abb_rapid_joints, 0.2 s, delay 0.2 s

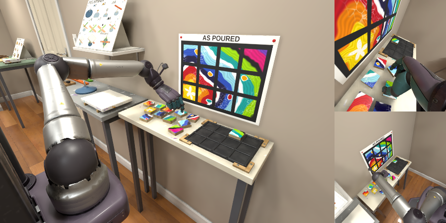R joints -73 61 -81 91 25 60 93, 571 111 64, 31 2 -95, 6 -100 0, 37, tips 14 11 125, 15 83 126, 6 44 74, -10 41 66, -21 39 60. Torso joints 564. Base. Camera -20 -402 437, 64 62 -45, 69 -73 -2
MoveAbsJ [-73.5,61.3,-80.9,90.5,24.7,59.5,93.0], vmax, fine, tool0;
g_MoveTo 37.2;
Set_thumb [14.4,11.2,124.6];
Set_index [14.7,82.8,125.8];
Set_middle [6.4,43.9,73.8];
Set_ring [-9.8,40.8,65.6];
Set_little [-21.3,38.8,59.6];
Set_torso [563.9];
Set_base [0.0,0.0,0.0];

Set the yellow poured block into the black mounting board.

MoveAbsJ [-78.8,66.1,-79.7,79.7,25.8,71.8,102.3], vmax, fine, tool0;
Set_thumb [14.4,10.8,124.6];
Set_middle [6.4,43.8,73.3];
Set_ring [-9.7,40.6,65.4];
Set_little [-20.8,38.8,59.0];
Set_torso [564.8];
